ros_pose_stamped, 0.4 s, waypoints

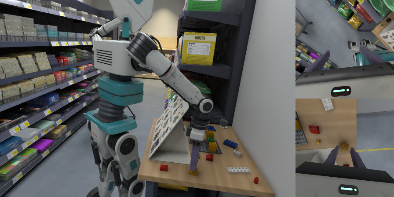R 31 -571 45, 0 0 -100, -88 -48 0, 50. L 270 280 410, 0 0 -100, 0 -100 0, 128. Base. Camera -581 -958 520, 63 72 -29, 76 -65 5
right_pose: {position: {x: 0.0311, y: -0.5712, z: 0.0451}, orientation: {x: -0.861, y: 0.509, z: 0.001, w: 0.001}}
right_gripper: {position: 0.0497}
left_pose: {position: {x: 0.2700, y: 0.2796, z: 0.4096}, orientation: {x: 1.000, y: 0.001, z: -0.002, w: 0.001}}
left_gripper: {position: 0.1280}
base: {forward: 0.0000, left: 0.0000, turn_left: 0.000}

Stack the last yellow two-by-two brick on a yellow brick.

right_pose: {position: {x: 0.0309, y: -0.5712, z: 0.0267}, orientation: {x: -0.863, y: 0.505, z: 0.001, w: 0.000}}
left_pose: {position: {x: 0.2697, y: 0.2793, z: 0.4091}, orientation: {x: 1.000, y: 0.001, z: -0.002, w: 0.001}}
base: {forward: -0.0002, left: 0.0000, turn_left: 0.000}
